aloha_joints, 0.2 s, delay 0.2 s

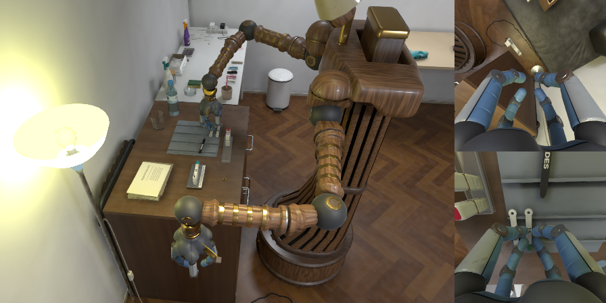R joints 40 93 -108 112 86 -72 116, 614 -134 895, 0 0 -100, 72 -70 0, 18, tips 0 -20 178, 18 0 178, 0 18 178, -18 0 178. L joints 93 84 -82 87 83 -98 -87, 502 780 1018, 0 0 -100, -17 99 0, 33, tips 0 26 179, 26 0 179, 0 -26 178, -27 0 179. Torso joints 317. Base. Camera 311 1361 2062, 10 -74 -67, -99 -14 0
[1.625, 1.464, -1.430, 1.520, 1.455, -1.706, -1.519, 0.17, 0.000, 0.026, 0.179, 0.026, 0.000, 0.179, 0.000, -0.026, 0.178, -0.027, 0.000, 0.179, 0.695, 1.625, -1.879, 1.952, 1.499, -1.261, 2.031, 0.09, 0.000, -0.020, 0.178, 0.018, 0.000, 0.178, 0.000, 0.018, 0.178, -0.018, 0.000, 0.178, 0.317, 0.000, 0.000, 0.000]

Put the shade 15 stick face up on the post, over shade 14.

[1.624, 1.464, -1.430, 1.519, 1.455, -1.706, -1.519, 0.17, 0.000, 0.026, 0.179, 0.026, 0.000, 0.179, 0.000, -0.026, 0.178, -0.027, 0.000, 0.179, 0.697, 1.626, -1.877, 1.959, 1.501, -1.263, 2.036, 0.14, 0.000, -0.024, 0.179, 0.023, 0.000, 0.179, 0.000, 0.024, 0.179, -0.023, 0.000, 0.179, 0.317, 0.000, 0.000, 0.000]
